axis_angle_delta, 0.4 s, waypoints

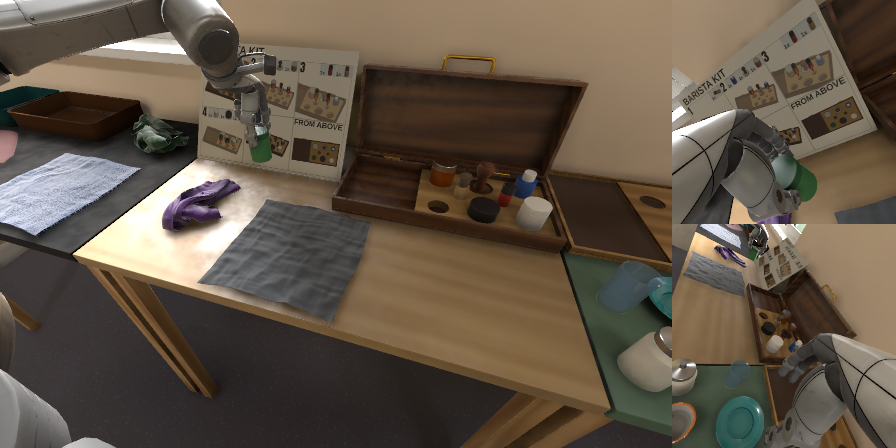R 539 -436 224, 0 0 -100, 62 79 0, 67, tips 12 9 134, 26 92 136, 7 93 135, -11 44 71. L 654 355 151, 0 1 -100, -97 -25 0, 36, tips 14 -23 134, 26 -75 135, 7 -75 135, -11 -46 60. Base. Head 17 41. Camera 135 24 431, 72 22 -66, 29 -96 0

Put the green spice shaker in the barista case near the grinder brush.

right position: 0.0 0.0 0.0; rotation: 0.98 -0.20 0.04 0.1; gripper: 6.7; thumb: 0.0 0.0 0.0; index: 0.0 0.0 0.0; middle: 0.0 0.0 0.0; ring: 0.0 0.0 -0.1
left position: 1.0 -9.9 0.1; rotation: -0.07 0.00 -1.00 3.6; gripper: 2.1; thumb: 0.2 -2.3 -0.5; index: -0.2 1.2 -0.3; middle: 0.0 1.0 -0.3; ring: 0.0 0.0 0.0
base: 0.0 0.0 0.0
